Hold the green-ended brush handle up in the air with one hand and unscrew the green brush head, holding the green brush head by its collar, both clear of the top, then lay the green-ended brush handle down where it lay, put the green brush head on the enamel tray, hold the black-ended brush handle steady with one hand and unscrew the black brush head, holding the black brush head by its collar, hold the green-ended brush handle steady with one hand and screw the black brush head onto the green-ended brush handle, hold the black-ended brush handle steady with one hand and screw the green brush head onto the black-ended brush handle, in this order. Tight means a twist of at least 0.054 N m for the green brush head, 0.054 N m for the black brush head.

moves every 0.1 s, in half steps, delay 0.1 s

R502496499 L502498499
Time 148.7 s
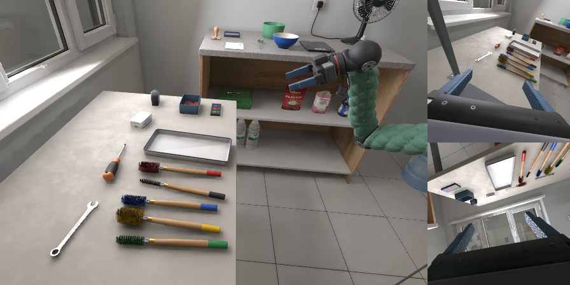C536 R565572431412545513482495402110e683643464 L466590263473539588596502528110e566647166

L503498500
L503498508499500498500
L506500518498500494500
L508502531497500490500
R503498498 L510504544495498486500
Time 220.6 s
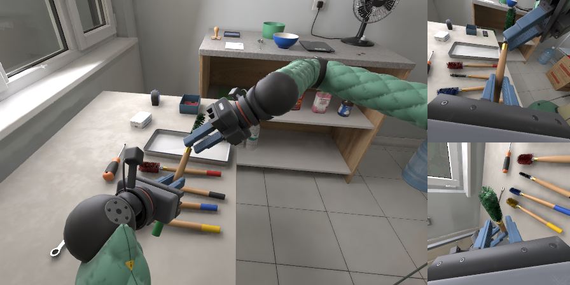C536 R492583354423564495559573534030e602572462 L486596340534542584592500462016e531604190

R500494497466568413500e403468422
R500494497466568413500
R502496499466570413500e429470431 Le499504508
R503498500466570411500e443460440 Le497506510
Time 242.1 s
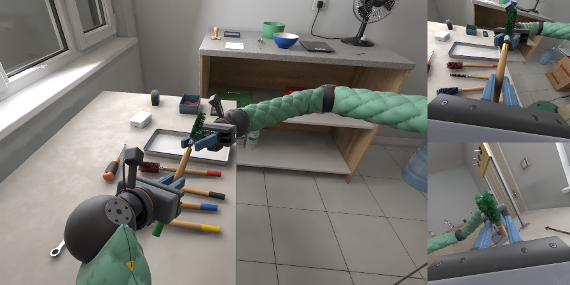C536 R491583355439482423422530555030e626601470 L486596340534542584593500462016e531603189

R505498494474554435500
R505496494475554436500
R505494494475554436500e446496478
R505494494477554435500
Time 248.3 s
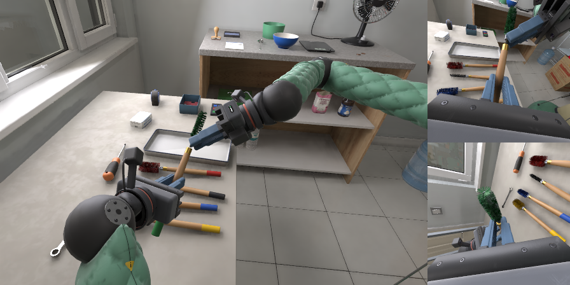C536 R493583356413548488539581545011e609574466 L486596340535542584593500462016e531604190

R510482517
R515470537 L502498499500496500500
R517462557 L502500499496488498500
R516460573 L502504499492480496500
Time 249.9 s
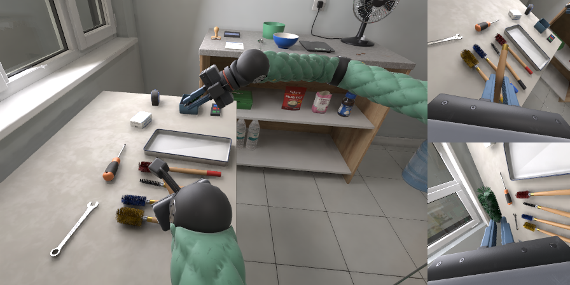C536 R484583405417556499555581480011e631575477 L484607337468567567582483555016e531581177

R475528531463532490500 L502514486483452490500e482486543
R474526532464532492500 L505516486483452490500e481488549
R475526531466532491500 L505516486483452490500e481490551
R475528531463532490500 L505520486484450489500e480494560
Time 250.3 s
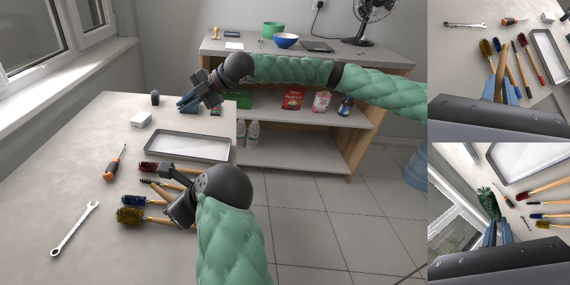C536 R478590413422562502552567447011e628578476 L484611335454576545557486581016e528578184

R475526531464532492500 L504522485484452489500e481496561
R474528532464532492500 L507528485483452490500e481500566
R474526529466532491500 L509536486483452490500e483506565
R476528528464532492500 L510552487484456489500e486518562
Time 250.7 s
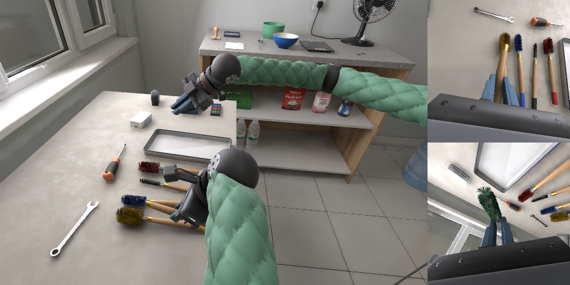C536 R472596420427568502541546421011e624582474 L485617332448583519525493597016e524576195

R474532529464532492500 L509576488488464491500e491534552
R475532531464532492500 L506588491491476494500
R476540528466532491500 L504584495
R476548528467530492500 L503562498
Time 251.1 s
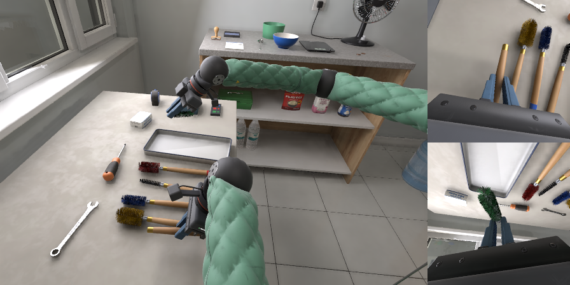C536 R466604426432574499523520405011e620586471 L486633331451587501502500600016e523581204

R479568523470526493500 L503544498
R486576518476520495500 L502526499
R493574508 L502514499
R498560501497504500500 L502506499500500500521
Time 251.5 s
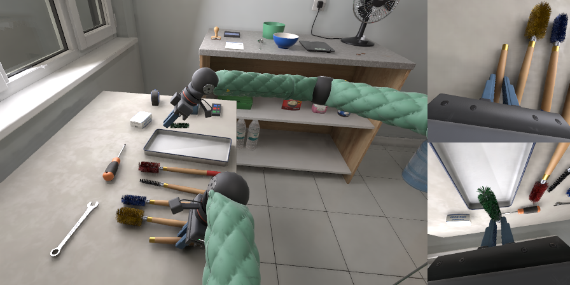C536 R462619431436577496506500400011e618593469 L486642331451587501502500600016e523586205

R502542496
R503524498
hold
hold
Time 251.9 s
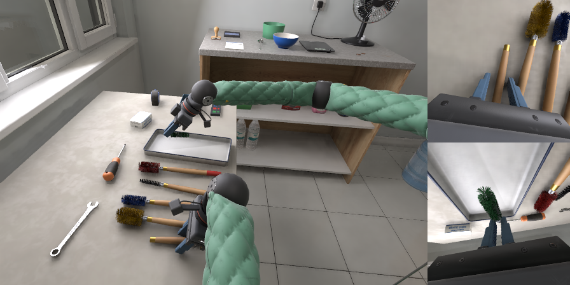C536 R462628431436577496506500400011e619597468 L486643331451587500502500600037e523587205

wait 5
R502494499
hold
hold
hold
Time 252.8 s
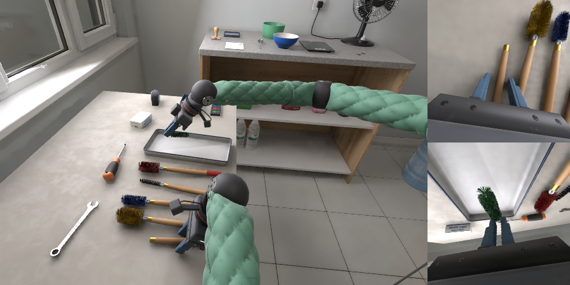C536 R462627431436577496506500400011e619597468 L486643331451587501502500600037e523587205

R502510496 L502480496
R502526496e490510493 L502460496
R500540497 L502438499e495472506
R502540499 L502426503e494466512
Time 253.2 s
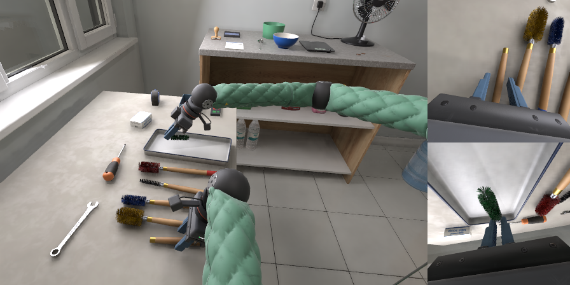C536 R462631431436577496506500400011e619597468 L486638330451587500502500600037e523585204

R503536498 L504414519501502502500e492464523
R502524499 L510418537501504502500e490464540
R502512499 L515438564500508503500
R502506499500498500525 L516458583501512504500
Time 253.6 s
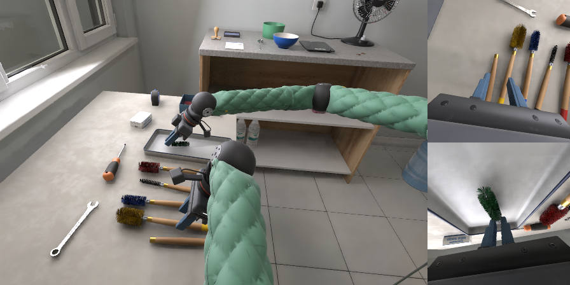C536 R462639431436577496506500400011e619600468 L487622336450586502504500600037e521577208

L519480593501512504500
L521490596502512506500
L520498595502514506500
R502492496 L519498590502514506500
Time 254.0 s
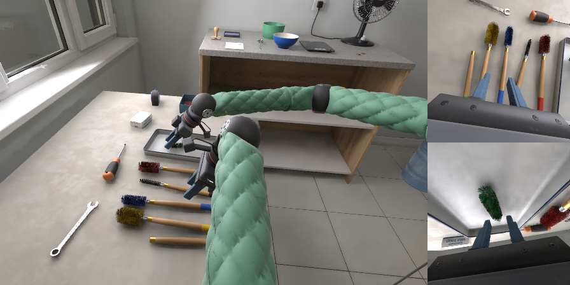C536 R462640431436577495507500400036e619600468 L491619356447585507513500599037e519574224

R502476496 L517498577501512504500
R500458497 L514498562501508504500
R502434499 L509498543501506502500e503502548
R500422497 L507498527501504502500
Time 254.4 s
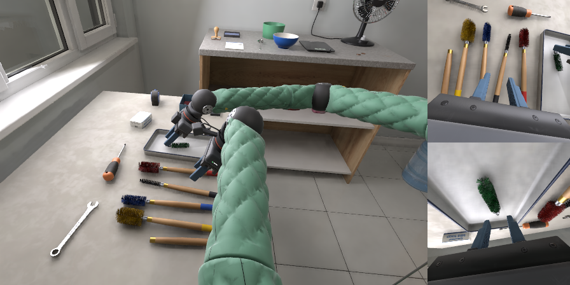C536 R462634431436577495507500400036e619599468 L493619372445583511520501598037e519575238

R502422496 L504496512
R502432496
R502450499
R502462499
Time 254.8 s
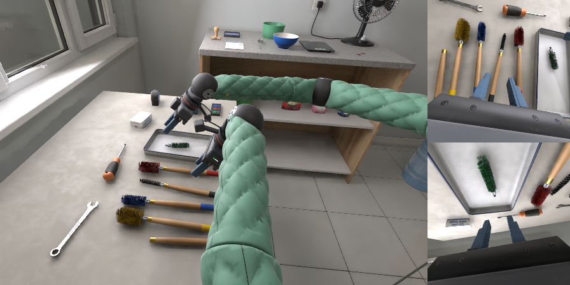C536 R462620431436577496507500400036e618594469 L494619374445583512521500598037e519574242

R500480497
L503496498
R500496497
hold
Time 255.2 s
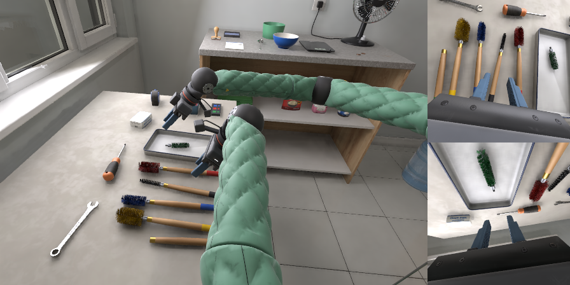C536 R462617431436577495507500400036e618592469 L494619374445583512521500598037e519574242

hold
hold
hold
L500496497
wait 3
L492516499
L483536500500502500500
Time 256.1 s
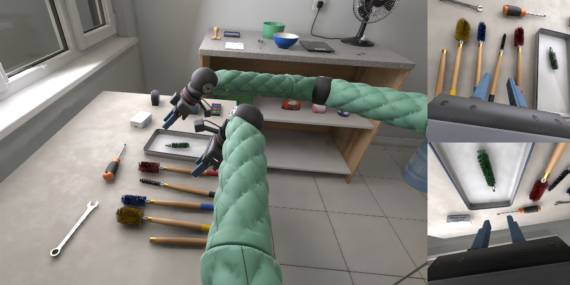C536 R462617431436577495507500400036e618592469 L494619374445583512521500598037e519574241

L472558503
L469568505
L478570504501502502500
L490564500
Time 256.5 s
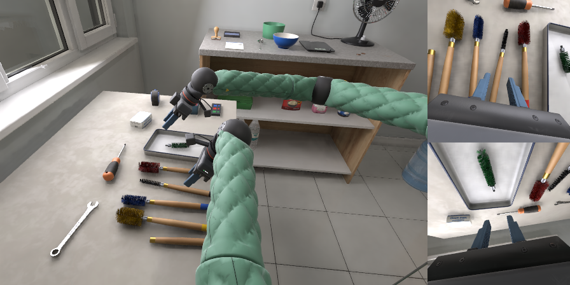C536 R462617431436577495507500400036e618592469 L488632375446583512522500598037e520580242

L497546500
L502532499
L502516499
L502508499
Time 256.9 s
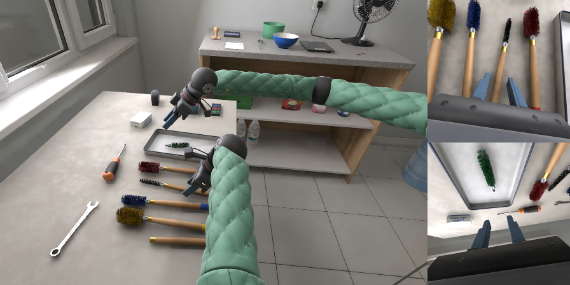C536 R462617431436577495507500400036e618592469 L487642376445583513523500597037e521586242

hold
hold
L502496496502500499463
hold
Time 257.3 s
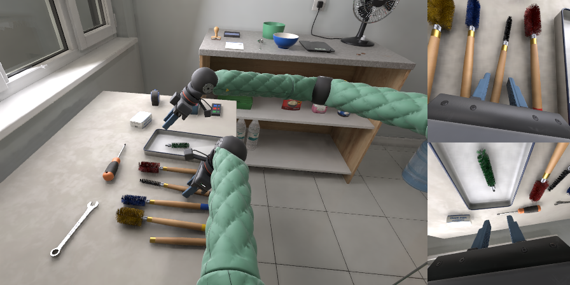C536 R462617431436577495507500400036e618592469 L487643376445583513523500597037e521587242

L502496499500500500500
hold
hold
hold
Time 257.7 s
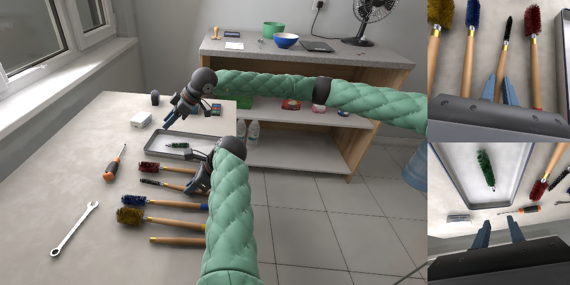C536 R462617431436577495507500400036e618592469 L487643376445583513523500597017e521587242

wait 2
L500476497
L500454497e498476507
L502428496e496466505
R504494495502500499500 L501414494503506500500e496468498
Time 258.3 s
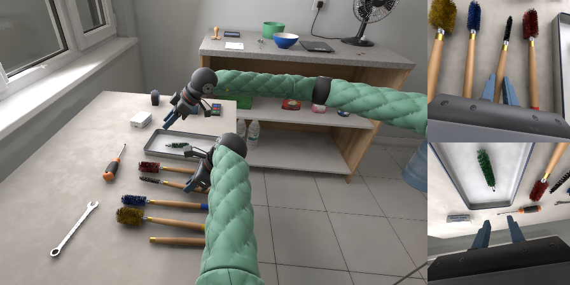C536 R462617431436577495507500400036e618592469 L487639375446583513523500597017e520584242

R511484484502494496500 L499412486507520502500e495472466
R519468471504486492500 L494416475513534508500e495478429
R529450459503478488500 L493432468517544510500e498492410
R536440448505474484500 L495450466519548509500
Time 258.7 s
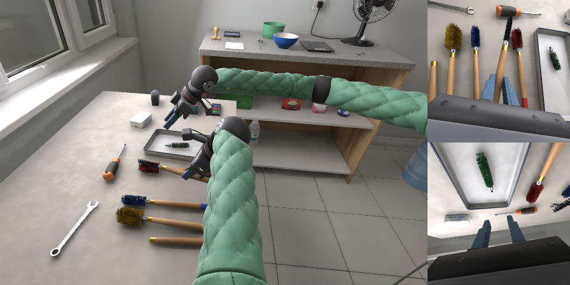C536 R464615428438578494511501401036e617591469 L486622373446581523535497593017e519576233

R544434442506470481500 L496462468518548507500
R550428436506464478500 L496468468519546509500
R550426436505464476500 L498472467519546509500
R550422433507462475500 L498474467519548509500e515516419
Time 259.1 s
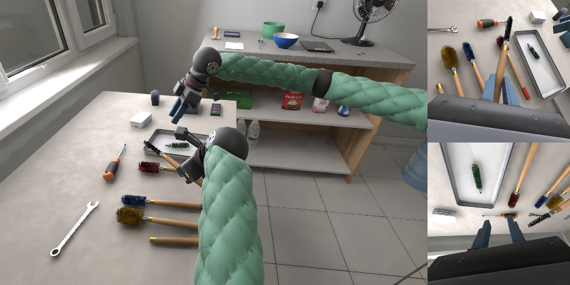C536 R473602417451586485532502405036e614584469 L485613367454573550565489575017e521577213

R552422432507462475500 L499472466518548507500e515508429
R553422434505464476500 L499474466518548507500e515508437
R552422432505464476500 L500472463519548509500
R551424430507462475500 L500472463519548509500
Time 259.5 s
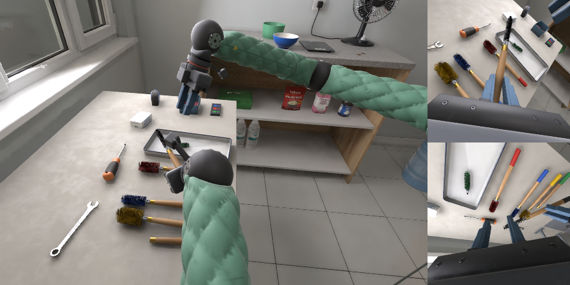C536 R483587404471593479556499417036e608576465 L485609360471563572587486547017e524578196

R548424427504464472500 L500472460519548509500
R545426422502466469500e437440455 L501472462519548509500e510532483
R534438415498470464500e438414449 L501474462519546509500e516578491
R523446411495478459500e438400444 L503472460519546509500
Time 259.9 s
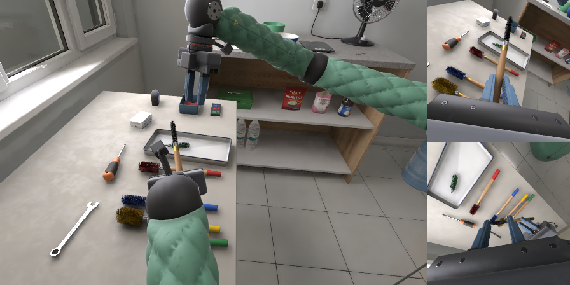C536 R493572389495597477574489434036e598566459 L485603353495552585598488514017e528583186

R501474410491492457500e433412433 L504480458519546509500
R477498415486506458500e435430429 L501472462518544507500
R463522426483518460500e432464428 L503478468515538507500
R460534435483524463500e433506433 L505482474512532506500
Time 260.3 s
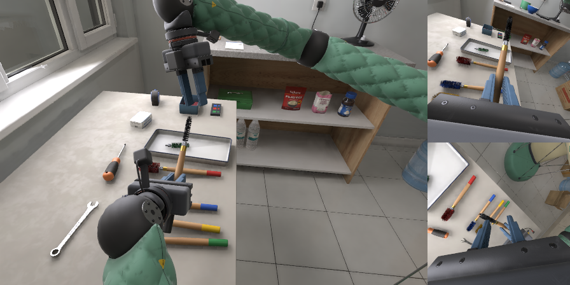C536 R493566371526592472572462441036e586546447 L485598344520541589598495480017e531598185

R467544442484526465500 L504486482508524504500
R480548450485526466500 L503490488504516502500
R501546462487522470500
R520542473489518476500 L503496498501502502500
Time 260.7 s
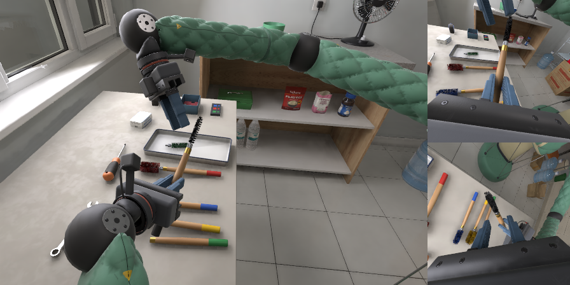C536 R486575359542579456547439436036e577550438 L485596340535537586593499463017e531603188

R525534484493514483500
R518520491494508489500 L503496500
R511508494496504495500
R505502496
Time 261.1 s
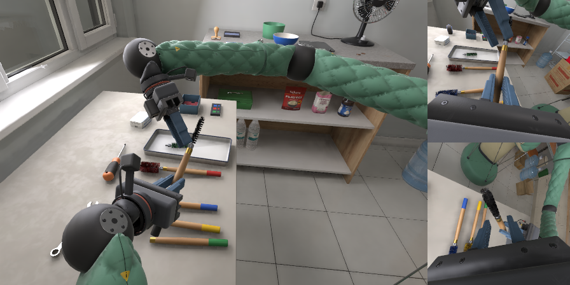C536 R490583355548570447532430436036e577557439 L486595340535536586592500462017e532603188

L502498499
hold
hold
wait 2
R501498502 L501498502
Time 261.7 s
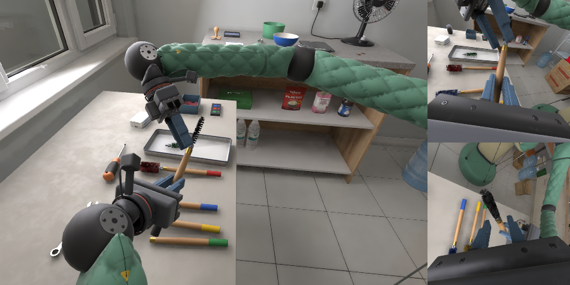C536 R490583355548570446531430436036e577558440 L486596340536537586592500462017e531603188

hold
L503496500
hold
hold
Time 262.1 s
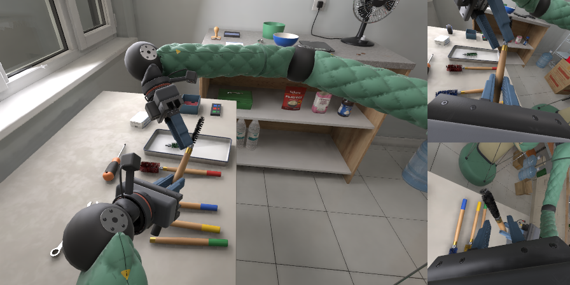C536 R490584355548570446531430436036e577558440 L486596340535537586592500462017e531603188

R506500498491512482488
R508502501483528460500
R508506504474546437500e508564514
R504502502466558421500e523576525
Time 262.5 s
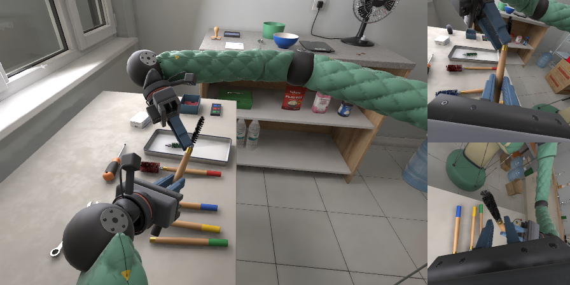C536 R491584355552556435508421439024e578561441 L486596340535536586592500462017e531603188

R504500502461564414500
R504500502459564411500e561582552
R505500504459566411500
R504498502461566410500
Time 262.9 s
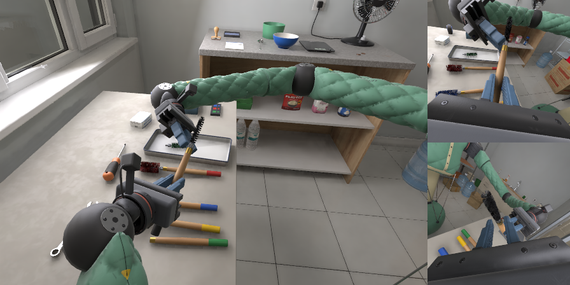C536 R491585355535506406438426472024e589575451 L486596340535537586592500462017e532603188

R506496501459568408500
R504498499459566411500
R504500499461562414500e593544546
R503500498465558419500
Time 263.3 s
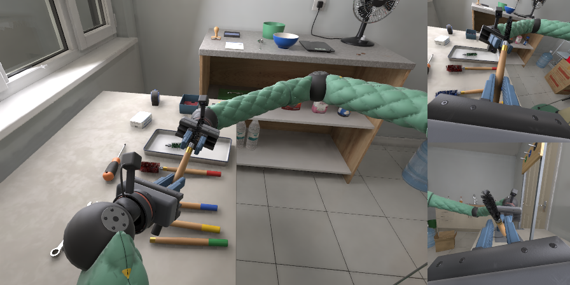C536 R492585355480474406405480525024e611587466 L486595340535537586592500462017e531603188

R505500496472546436500 L500498497
R505500496482530459500
R502498496490520473500
R502496499491518477500
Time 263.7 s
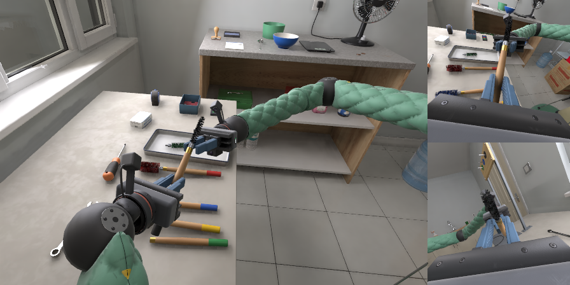C536 R492585355444474421417523551024e625595472 L486596340535537586592500462017e531603188

R503496498491518477500e512548493
R505498496491518477500
R504496495491516477500
R504498495489516478500
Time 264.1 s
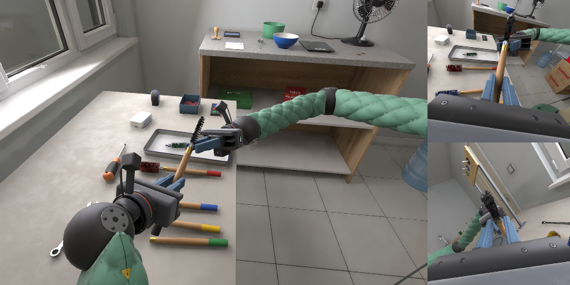C536 R492585355431480430430540559024e629605471 L486596340535537586592500462017e531603188

R502496493489518476500e502622449
R502498496487522472500e497618442
R503494498487524472500
R503496498487524472500e482560459
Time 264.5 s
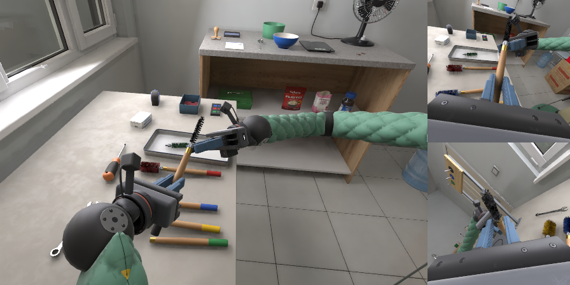C536 R493585355419489442447557563024e631627462 L486596340535537586592500462017e531603188

R502496496487522470500e474524475
R500494497486524468500e467500485
R502494496481532457500e449484485
R500492497477540445500e426482470
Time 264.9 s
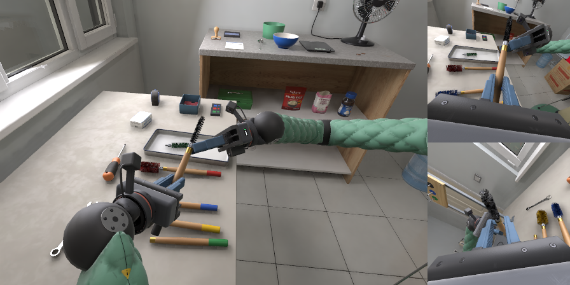C536 R493585355410504457473573563024e627635456 L486596340536537586592500462017e531604188

R504492495475544439500e407488454
R502496493478540444500e405486448
R504496495484532457500
R503494498491518474500
